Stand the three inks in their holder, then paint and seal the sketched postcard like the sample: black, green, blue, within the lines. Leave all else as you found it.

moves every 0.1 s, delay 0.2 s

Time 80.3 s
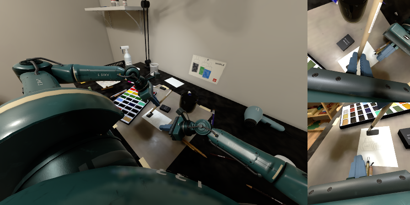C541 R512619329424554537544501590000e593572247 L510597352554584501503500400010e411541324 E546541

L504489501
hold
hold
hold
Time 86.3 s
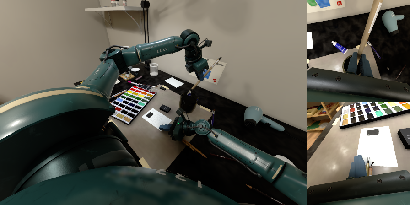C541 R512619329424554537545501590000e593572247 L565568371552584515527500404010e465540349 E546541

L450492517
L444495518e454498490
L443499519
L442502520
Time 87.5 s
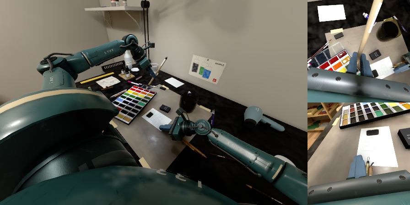C541 R512619329424554537545501590000e593572247 L502577391552584514527500404010e421542333 E546541

L477532508
L487528505
L496522502
L500516500
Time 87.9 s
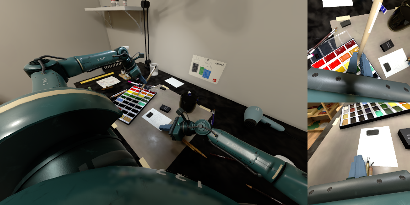C541 R512619329424554537545501590000e593572247 L489592396552584514527500404010e415542328 E546541

L506509497
L512504494
L515501492
L513500493
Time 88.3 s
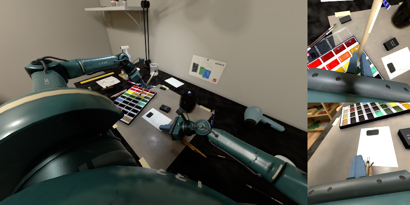C541 R512619329424554537545501590000e593572247 L491596395552584515527500404010e415542328 E546541

L503500498
L492500504
L485500508
L487500508
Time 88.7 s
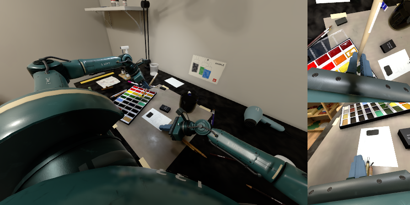C541 R512619329424554537545501590000e593572247 L493596393552584515527500404010e415542328 E546541

L497500502
L508500496
L515500493
L514500493
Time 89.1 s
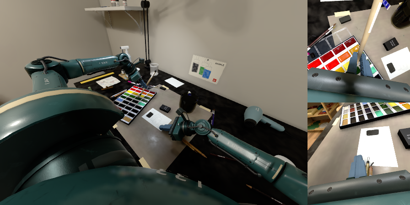C541 R512619329424554537545501590000e593572247 L491596394552584515527500404010e415542328 E546541

L503501498
L492501505
L485500508
L486499508
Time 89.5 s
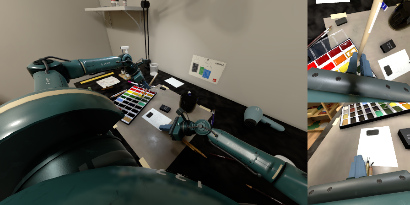C541 R512619329424554537545501590000e593572247 L494596393552584515527500404010e416543329 E546541

L492494505
L500487499
L509479488500501500500
L516475476500503500500
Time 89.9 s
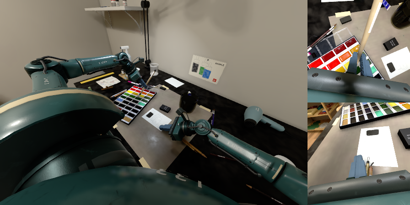C541 R512619329424554537545501590000e593572247 L489594395552584514527500404010e415542328 E546541

L523479462500506500500
L528485451500507500500
L531494446499508500500
L531500445499508500500
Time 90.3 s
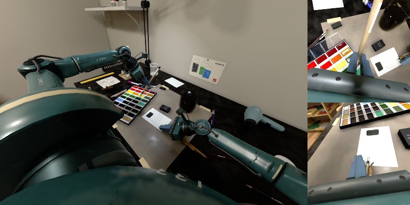C541 R512619329424554537545501590000e593572247 L498585381553584512521500402010e412541325 E546541

L530508446499508499500
L529514447500508499500
L526519452499507500500
L523521460499506500500
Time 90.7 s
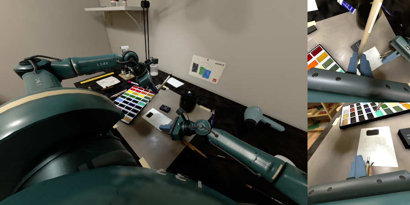C541 R512619329424554537545501590000e593572247 L511587359554584505510500400010e412541325 E546541

L516518472500505500500
L509512483
L504506492
hold
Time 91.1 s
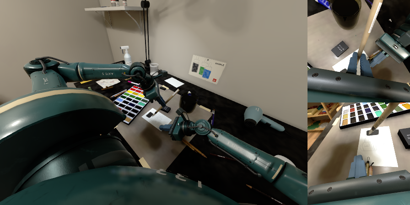C541 R512619329424554537545501590000e593572247 L518594346554584502503500400010e415542328 E546541

hold
hold
hold
hold
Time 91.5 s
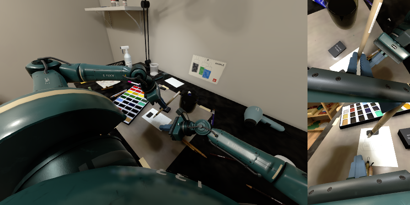C541 R512619329424554537545501590000e593572247 L518595345554584502503500400010e415542328 E546541

hold
hold
L500505501
L500509501
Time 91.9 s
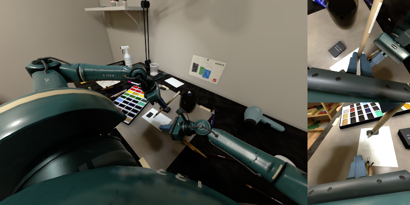C541 R512619329424554537545501590000e593572247 L518595345554584502503500400010e415542328 E546541

L500510500
L500507500
L501504499
L502501500
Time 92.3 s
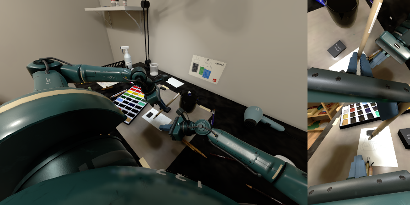C541 R512619329424554537545501590000e593572247 L518598346554584502503500400010e416543329 E546541

L506500503
L509500509
L510500512
L509500511
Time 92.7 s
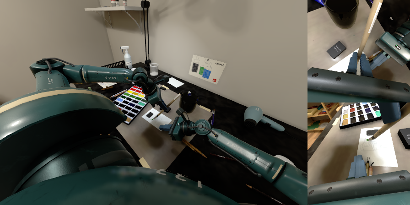C541 R512619329424554537545501590000e593572247 L521598347554584502503500400010e418544330 E546541

L504500509
L498500506
L494500499
L492500492
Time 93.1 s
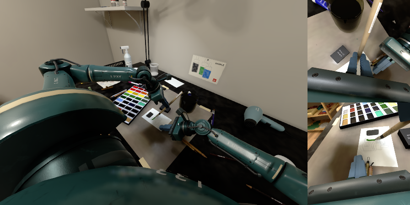C541 R512619329424554537545501590000e593572247 L522598351554584502503500400010e420544332 E546541

L491500488
L491500488
L492501492
L494501496499501500500
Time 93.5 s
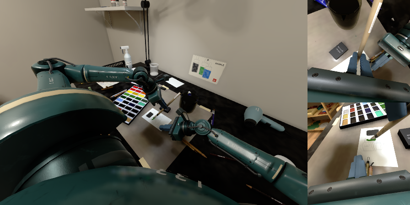C541 R512619329424554537545501590000e593572247 L519598347554584502503500400010e417543330 E546541

L500501496
L505500494
L506500495
L503500499
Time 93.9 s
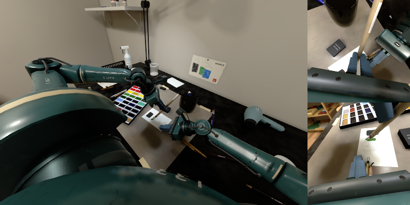C541 R512619329424554537545501590000e593572247 L518598345554584501502499400010e415542328 E546541

L504500504
L507500508
L509500510
L508500510
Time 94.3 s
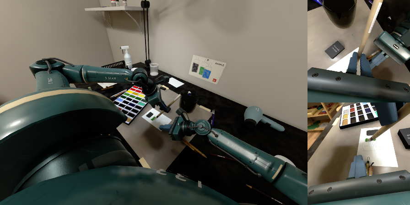C541 R512619329424554537545501590000e593572247 L520598345554584501502499400010e417543330 E546541

L508500510
L508500509
L505500506
L501500502
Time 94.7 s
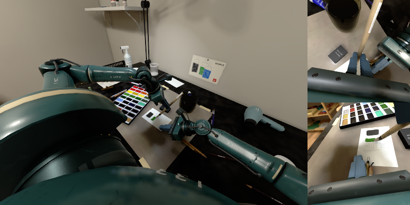C541 R512619329424554537545501590000e593572247 L524598349554584501502499400010e421545333 E546541

L495500504
L492500508
L494501507
L497501502
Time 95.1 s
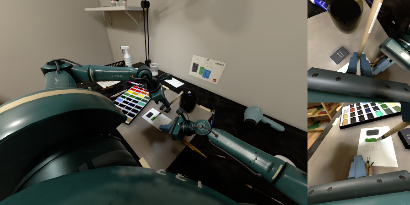C541 R512619329424554537545501590000e593572247 L523598351554584501502499400010e421545333 E546541

L496501496
L494500492
L493500490
L492500490
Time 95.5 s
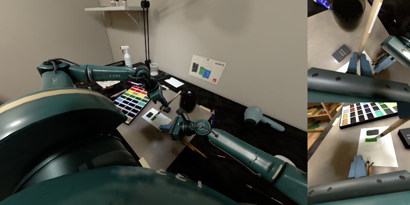C541 R512619329424554537545501590000e593572247 L521598351554584501502499400010e419544332 E546541

L492500490
L493500491
L497498495
L501495498500500500500
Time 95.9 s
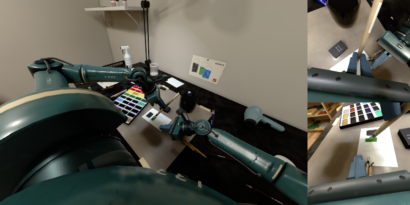C541 R512619329424554537545501590000e593572247 L518598346554584501503500400010e415542328 E546541

L505489500
L506486500
L504489501
hold
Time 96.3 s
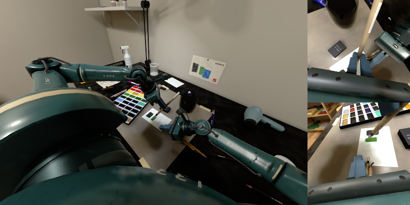C541 R512619329424554537545501590000e593572247 L519594346554584501503500400010e416542329 E546541

hold
hold
L503495502500499500500
L508487504
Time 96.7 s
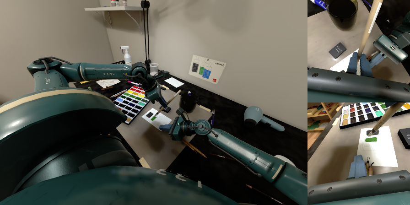C541 R512619329424554537545501590000e593572247 L519593346554584501503500400010e416542329 E546541

L516473508500497500500
L523463512500496500500
L532458517500495500500
L540459520500494500500e545502528
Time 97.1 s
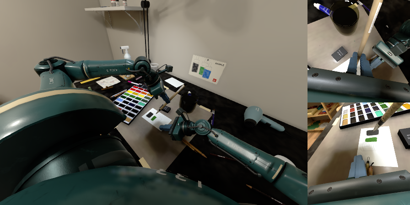C541 R512619329424554537545501590000e593572247 L524586348554584503506500400010e419543331 E546541

L547464524500493500500e553499528
L551470526501492500500e556497524
L554480527500492500500e559495520
L555489528500492500500e559495514
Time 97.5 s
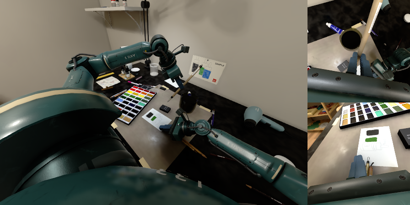C541 R512619329424554537545501590000e593572247 L541570357553584507514499401010e436544342 E546541

L552504527501492499500
L545519523501493499500
L527535515
L510544507
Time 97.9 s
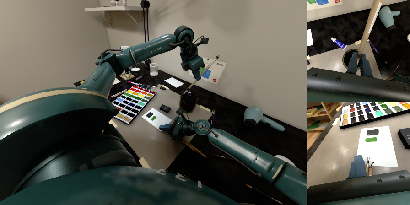C541 R512619329424554537545501590000e593572247 L564568369552584513526499403010e464544349 E546541

L499541505
L497532505
L494522506
L491515503
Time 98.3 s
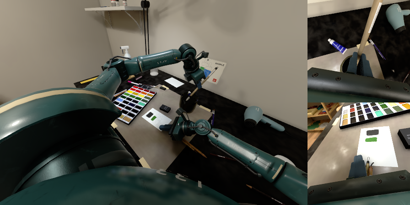C541 R512619329424554537545501590000e593572247 L567583371552584514527500404010e465550349 E546541

L492507494
L498503486
L508500486
L515500493
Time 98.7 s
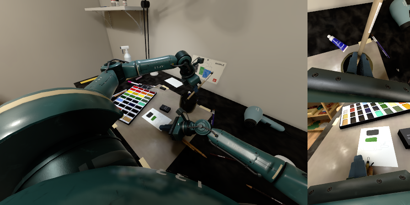C541 R512619329424554537545501590000e593572247 L564587369552584514527500404010e462551348 E546541

L516500505
L510500514
L499500517
L489500512
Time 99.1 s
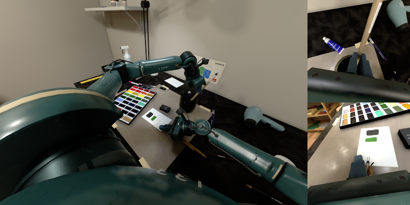C541 R512619329424554537545501590000e593572247 L569587369552584514527500404010e466551349 E546541

L484500502
L485500491
L495500485
L506501485
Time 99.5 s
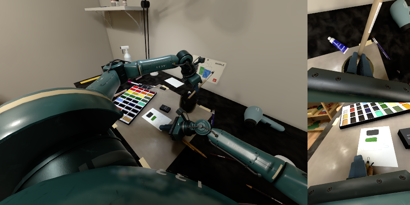C541 R512619329424554537545501590000e593572247 L564587371552584514527500404010e462551348 E546541

L515501492
L517500503
L510500513
L501498516
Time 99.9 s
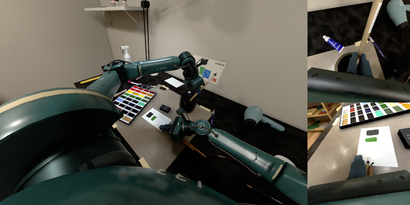C541 R512619329424554537545501590000e593572247 L569587368552584514527499404010e466552349 E546541

L494488508
L491476497
L493465493
L497461497
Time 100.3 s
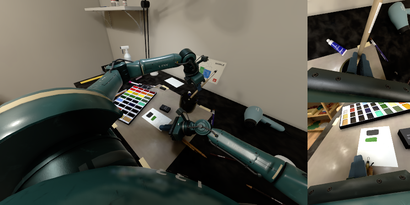C541 R512619329424554537545501590000e593572247 L568583371552584514527500404010e466550349 E546541

L500467499e504484501
L500478500
L500489500
hold
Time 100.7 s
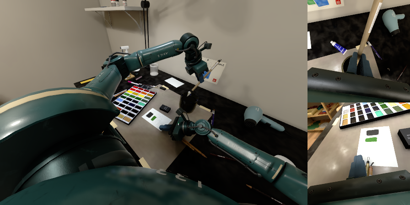C541 R512619329424554537545501590000e593572247 L567569370552584514527500404010e467544349 E546541

hold
hold
hold
hold
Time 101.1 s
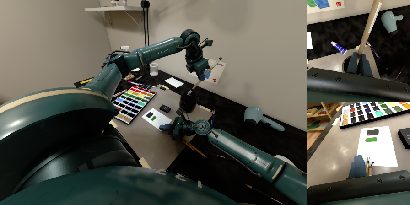C541 R512619329424554537545501590000e593572247 L567568370552584514527500404010e467544349 E546541

L500501500
hold
hold
hold
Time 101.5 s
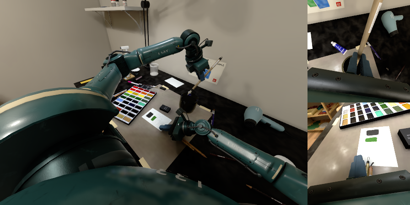C541 R512619329424554537545501590000e593572247 L567569370552584514527500404010e467544349 E546541

L494499502
L485497503
L470494505
L458492507
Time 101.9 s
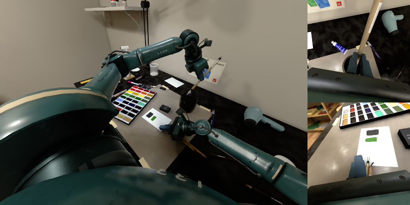C541 R512619329424554537545501590000e593572247 L565568371552584514527500404010e466544349 E546541

L446492509
L441494510
L438497510
L439500510
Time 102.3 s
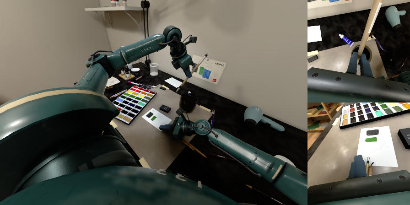C541 R512619329424554537545501590000e593572247 L543565374553584515527500404010e446544346 E546541

L439503510
L438506511
L439510511
L440513510
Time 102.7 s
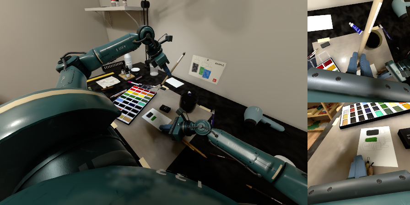C541 R512619329424554537545501590000e593572247 L521566377553584514527500404010e430543339 E546541

L441518510
L442521510e468494469
L444526510e474496471
L447529510
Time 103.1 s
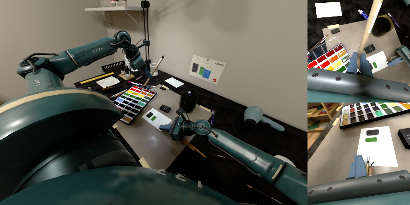C541 R512619329424554537545501590000e593572247 L496572381553584514527499404010e413540326 E546541

L451533509500499501500
L458534507
L472531504
L484528503
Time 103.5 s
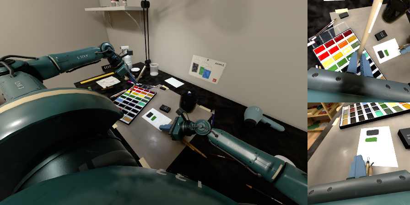C541 R512619329424554537545501590000e593572247 L473585385553584515528499404010e403538314 E546541

L494523502
L499518500
L506510497
L512504494
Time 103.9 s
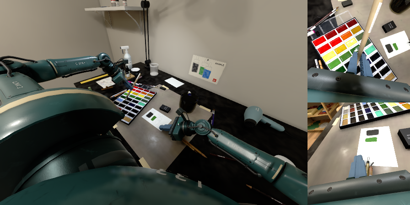C541 R512619329424554537545501590000e593572247 L469595386552584515528500404010e403538313 E546541

L515500492
L513500493
L503500498
L493500504
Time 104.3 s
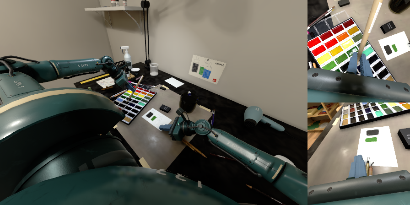C541 R512619329424554537545501590000e593572247 L473596383552584515528500404010e403537313 E546541

L486500508
L487500508
L497500502
L507500496
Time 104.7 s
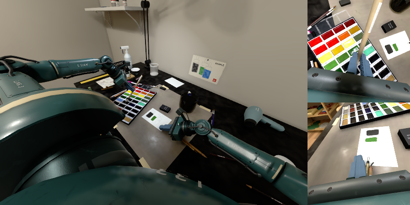C541 R512619329424554537545501590000e593572247 L470596385552584515528500404010e403537313 E546541

L514500492
L513500493
L503500499
L493500505e499504499
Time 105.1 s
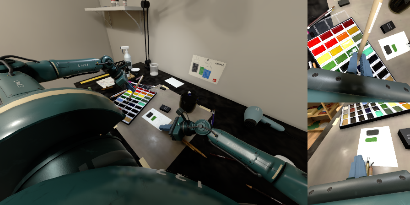C541 R512619329424554537545501590000e593572247 L474596383552584515528500404010e403537313 E546541

L486501508
L486499508
L492494504
L501487500
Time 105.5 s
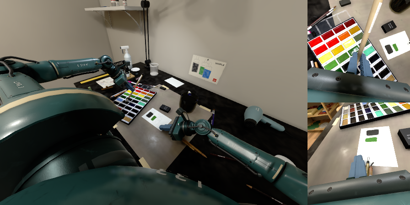C541 R512619329424554537545501590000e593572247 L470596385552584514528499404010e403538313 E546541

L512481491500502500500
L522476482500503500500
L534479472500504500500
L543485464500506500500
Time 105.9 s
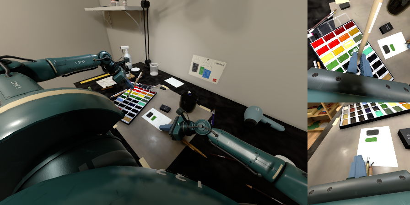C541 R512619329424554537545501590000e593572247 L472590383553584514526500403010e402537312 E546541

L547492461500507500500
L548496460500507499500e507505511
L547502460499506499500
L547505460499506499500
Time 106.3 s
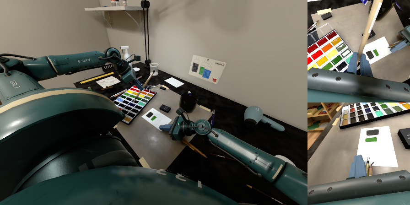C541 R512619329424554537545501590000e593572247 L492584366553584510517500401010e404537314 E546541

L547510460500507500500
L546514461500507500500
L541518466500506500500
L535520471499505500500
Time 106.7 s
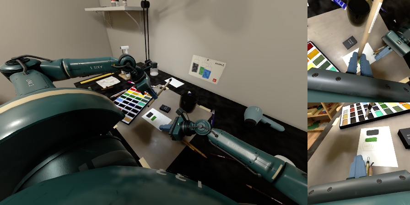C541 R512619329424554537545501590000e593572247 L511588350554584505508500400010e410540323 E546541

L524516479
L515510487500502499500
L507505494
hold
